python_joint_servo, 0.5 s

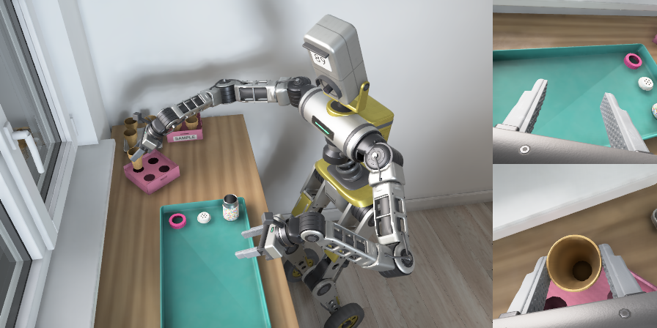R joints 72 50 -68 74 -136 68 54, 647 -411 119, 60 -30 -74, -45 -89 0, 53. L joints 40 52 -16 107 -101 70 -11, 534 239 222, 62 -55 -56, -66 -75 0, 60. Torso joints 406. Base. Camera 881 898 1147, -36 -67 -65, -88 48 0
right.servo_j([1.261, 0.869, -1.183, 1.300, -2.377, 1.183, 0.940])
right.gripper.move(0.053)
left.servo_j([0.705, 0.908, -0.279, 1.869, -1.764, 1.221, -0.193])
left.gripper.move(0.060)
torso.move(0.406)
base.move(0.000, 0.000, 0.000)

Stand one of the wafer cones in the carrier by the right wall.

right.servo_j([1.202, 0.862, -1.240, 1.277, -2.412, 1.089, 1.004])
right.gripper.move(0.051)
left.servo_j([0.703, 0.909, -0.279, 1.869, -1.764, 1.221, -0.193])
